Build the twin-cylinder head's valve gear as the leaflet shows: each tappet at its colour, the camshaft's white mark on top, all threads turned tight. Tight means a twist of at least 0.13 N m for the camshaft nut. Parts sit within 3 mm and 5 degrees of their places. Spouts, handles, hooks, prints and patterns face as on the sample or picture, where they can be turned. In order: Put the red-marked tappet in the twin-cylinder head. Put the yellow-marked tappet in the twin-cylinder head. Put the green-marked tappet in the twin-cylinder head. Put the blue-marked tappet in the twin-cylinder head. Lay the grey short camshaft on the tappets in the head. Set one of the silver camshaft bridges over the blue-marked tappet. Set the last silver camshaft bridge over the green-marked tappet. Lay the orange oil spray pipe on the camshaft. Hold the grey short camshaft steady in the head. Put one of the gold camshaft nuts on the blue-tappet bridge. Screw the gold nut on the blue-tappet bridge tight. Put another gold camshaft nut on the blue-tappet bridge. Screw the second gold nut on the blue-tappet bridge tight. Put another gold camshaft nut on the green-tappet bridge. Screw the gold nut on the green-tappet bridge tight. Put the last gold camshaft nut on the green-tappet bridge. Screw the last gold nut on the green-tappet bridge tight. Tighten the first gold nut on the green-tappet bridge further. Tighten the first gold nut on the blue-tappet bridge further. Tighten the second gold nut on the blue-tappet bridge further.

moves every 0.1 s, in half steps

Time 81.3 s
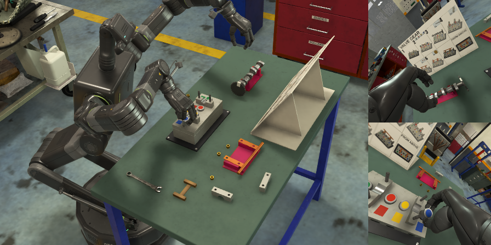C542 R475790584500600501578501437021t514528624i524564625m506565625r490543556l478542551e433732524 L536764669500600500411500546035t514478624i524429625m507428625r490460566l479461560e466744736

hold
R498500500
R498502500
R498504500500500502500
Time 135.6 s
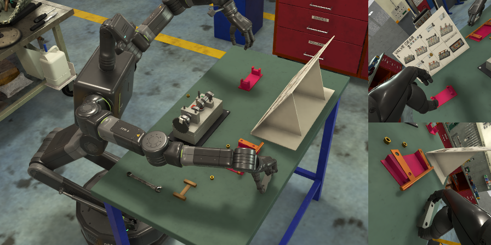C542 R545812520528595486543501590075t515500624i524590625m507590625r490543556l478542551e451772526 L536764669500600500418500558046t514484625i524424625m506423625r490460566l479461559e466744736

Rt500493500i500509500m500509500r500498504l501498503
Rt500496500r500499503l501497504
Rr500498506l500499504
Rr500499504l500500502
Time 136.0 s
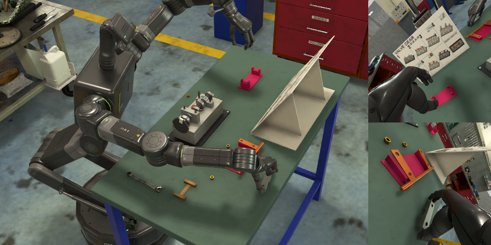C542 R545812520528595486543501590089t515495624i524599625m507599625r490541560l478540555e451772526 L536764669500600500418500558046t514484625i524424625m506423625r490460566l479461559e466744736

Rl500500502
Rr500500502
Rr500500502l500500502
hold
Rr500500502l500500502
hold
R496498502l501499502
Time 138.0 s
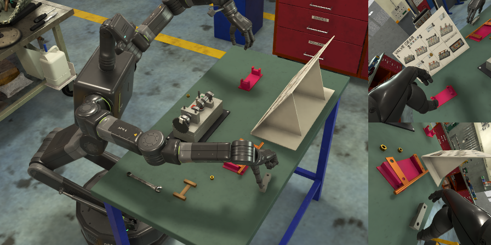C542 R544804520530594486543500590089t515495624i524599625m507599625r490540566l479539560e449769524 L536764669500600500418500558046t514484625i524424625m506423625r490460566l479461559e466744736

hold
R496500502
R498500502
hold
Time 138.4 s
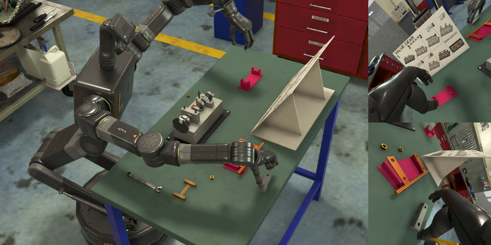C542 R544805520531594486543500590089t515495624i524599625m507599625r490540566l479539560e449769523 L536764669500600500418500558046t514484625i524424625m506423625r490460566l479461559e466744736

hold
hold
R496502500e504494504
R496508498500498500500
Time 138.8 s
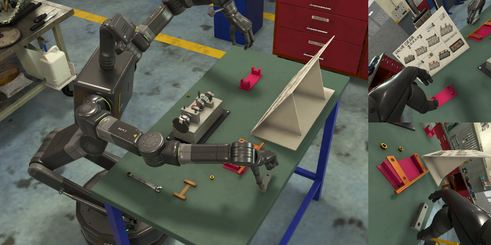C542 R544806520531594486543500590089t515495624i524599625m507599625r490540566l479539560e449769524 L536764669500600500418500558046t514484625i524424625m506423625r490460566l479461559e466744736

R496514498
R496522500
R496522500
R496518500
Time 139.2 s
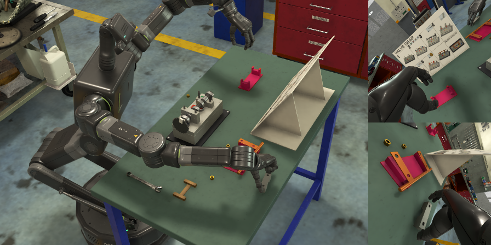C542 R544810520531594486542500591089t515495624i524599625m507599625r490540566l479539560e449771523 L536764669500600500418500558046t514484625i524424625m506423625r490460566l479461559e466744736

R496510500
R496508500
hold
hold
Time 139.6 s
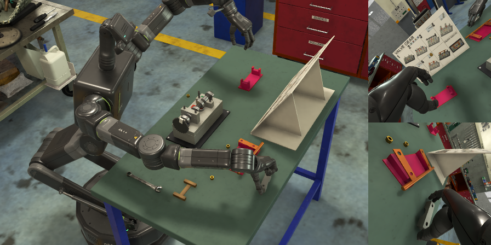C542 R544812520531594486542500591089t515495624i524599625m507599625r490540566l479539560e448772523 L536764669500600500418500558046t514484625i524424625m506423625r490460566l479461559e466744736

hold
Rt500503500i500497500m500497500
Rt500505500i500495500m500495500
Rt500505500m500495500
Rt500505500i500496500m500495500
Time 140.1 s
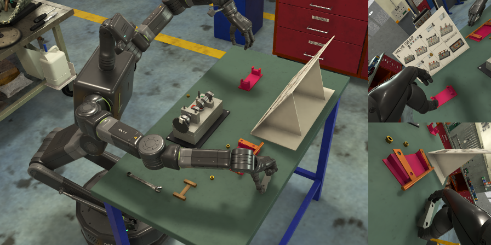C542 R544812520531594486542500591079t515500624i524594626m507594625r490540566l479539560e448772523 L536764669500600500418500558046t514484625i524424625m506423625r490460566l479461559e466744736

Rt500505500i500496500m500495500
Rt500505500i500495500m500495500
Rt500505500i500496500m500495500
Rt500501500i499500500m499500500
Rt500507500i500498500m500497500l500500499
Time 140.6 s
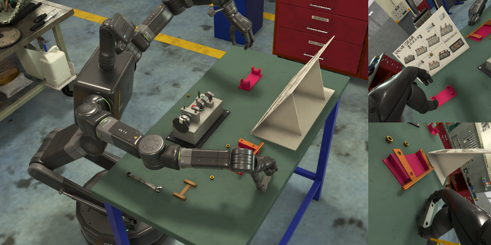C542 R544812520531594486542500591072t515503624i524590625m507590625r490540566l479539560e448772523 L536764669500600500418500558046t514484625i524424625m506423625r490460566l479461559e466744736

Rt500514500i500494500m500494499r500500497l500500498
Rt501519499i500491500m500491499l501500497
hold
Rt501520499i499490500m500490499r500500497l501501497
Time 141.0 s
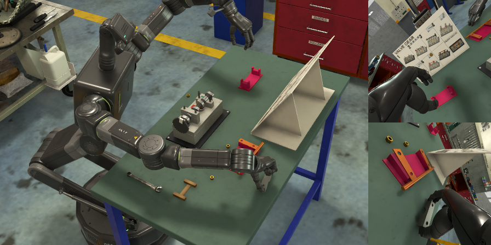C542 R544812520531594486542500591069t515505624i524590625m507590625r491540563l479539557e448772523 L536764669500600500418500558046t514484625i524424625m506423625r490460566l479461559e466744736

hold
Rt500519499r500500497l500500498
R496496502r499500497l500500498
R496486502
R496474504498502500500t501519499r500501497l500501498
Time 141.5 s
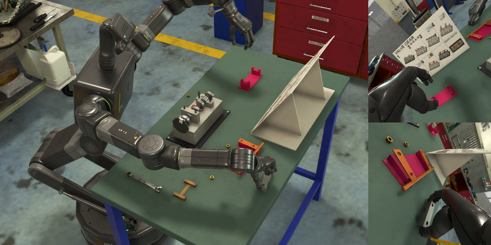C542 R544811520531594486542500591069t515505624i524590625m507590625r490540559l479540554e448772523 L536764669500600500418500558046t514484625i524424625m506423625r490460566l479461559e466744736

R488468521498510500500
R479466538500518500500
R469464554500526500500r499501499l500501499
R464466567502534500500e451468460
